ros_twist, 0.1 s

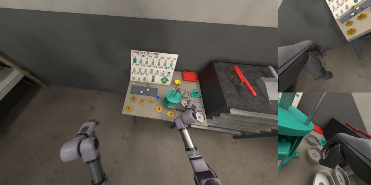R 451 -457 829, 23 -25 -94, 64 -69 34, 22, tips 15 28 125, 22 65 125, 5 65 125, -11 40 66, -27 38 60. L 346 262 915, -1 6 -100, -100 2 1, 59, tips 15 -10 125, 24 -84 126, 5 -84 125, -14 -85 122, -36 -84 109. Base. Camera 225 -9 1574, 48 -7 -87, -14 -99 0

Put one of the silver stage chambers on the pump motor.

right_twist: {linear: {x: 0.022, y: 0.008, z: -0.051}, angular: {x: 0.00, y: 0.00, z: 0.00}}
right_gripper: {position: 0.021}
right_thumb: {thumb_x: 0.000, thumb_y: 0.000, thumb_z: 0.000}
right_index: {index_x: 0.000, index_y: 0.000, index_z: 0.000}
right_middle: {middle_x: 0.000, middle_y: 0.000, middle_z: 0.000}
right_ring: {ring_x: 0.000, ring_y: 0.000, ring_z: 0.000}
right_little: {little_x: 0.000, little_y: 0.000, little_z: 0.000}
left_twist: {linear: {x: 0.000, y: 0.000, z: 0.000}, angular: {x: 0.00, y: 0.00, z: 0.00}}
left_gripper: {position: 0.060}
left_thumb: {thumb_x: 0.000, thumb_y: 0.000, thumb_z: 0.000}
left_index: {index_x: 0.000, index_y: 0.000, index_z: 0.000}
left_middle: {middle_x: 0.000, middle_y: 0.000, middle_z: 0.000}
left_ring: {ring_x: 0.000, ring_y: 0.000, ring_z: 0.000}
left_little: {little_x: 0.000, little_y: 0.000, little_z: 0.000}
cmd_vel: {linear: {x: 0.000, y: 0.000}, angular: {z: 0.00}}
